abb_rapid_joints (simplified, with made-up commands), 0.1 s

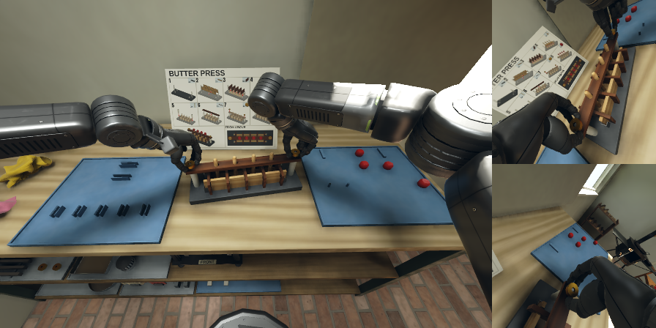R joints 111 8 -105 71 80 -109 133, 581 -94 121, 0 0 -100, 25 -97 0, 21, tips 12 27 125, 24 63 126, 7 63 125, -10 43 56, -22 42 51. L joints 133 58 -125 117 81 -46 38, 502 214 122, 0 0 -100, -90 43 0, 21, tips 15 -29 124, 24 -66 126, 6 -64 125, -10 -42 56, -22 -42 50. Torso joints 193. Base. Head 6 37. Camera 154 11 497, 69 8 -72, 10 -100 -1
T_ROB_R: MoveAbsJ [111.4,8.0,-104.8,71.1,80.0,-108.6,133.2], v10, fine, tool0;
T_ROB_R: g_MoveTo 20.9;
T_ROB_R: Set_thumb [11.9,27.1,124.6];
T_ROB_R: Set_index [24.4,62.8,126.1];
T_ROB_R: Set_middle [7.2,63.3,125.5];
T_ROB_R: Set_ring [-10.5,42.9,55.9];
T_ROB_R: Set_little [-21.8,42.3,51.0];
T_ROB_L: MoveAbsJ [132.6,58.0,-125.3,117.1,80.6,-45.8,37.7], v10, fine, tool0;
T_ROB_L: g_MoveTo 21.2;
T_ROB_L: Set_thumb [14.8,-28.9,124.1];
T_ROB_L: Set_index [24.5,-66.0,126.1];
T_ROB_L: Set_middle [5.6,-64.1,125.5];
T_ROB_L: Set_ring [-9.7,-42.4,56.0];
T_ROB_L: Set_little [-21.9,-41.6,50.5];
Set_torso [192.6];
Set_base [0.0,0.0,0.0];
Set_head [5.7,37.1];

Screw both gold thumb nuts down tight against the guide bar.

T_ROB_R: MoveAbsJ [114.5,9.2,-108.0,75.2,81.1,-104.2,129.7], v200, fine, tool0;
T_ROB_R: g_MoveTo 24.3;
T_ROB_R: Set_thumb [14.0,26.0,124.5];
T_ROB_R: Set_index [24.4,65.8,126.1];
T_ROB_R: Set_middle [7.2,65.3,125.5];
T_ROB_R: Set_ring [-10.7,43.3,55.6];
T_ROB_R: Set_little [-21.0,41.5,51.2];
T_ROB_L: MoveAbsJ [128.6,58.5,-119.3,118.9,74.4,-52.4,48.3], v300, fine, tool0;
T_ROB_L: g_MoveTo 24.1;
T_ROB_L: Set_thumb [14.0,-27.5,124.1];
T_ROB_L: Set_index [24.5,-67.0,126.1];
T_ROB_L: Set_middle [5.7,-65.3,125.4];
T_ROB_L: Set_ring [-9.8,-42.6,56.0];
T_ROB_L: Set_little [-21.6,-41.6,50.4];
Set_torso [190.8];
Set_base [0.0,0.1,0.0];
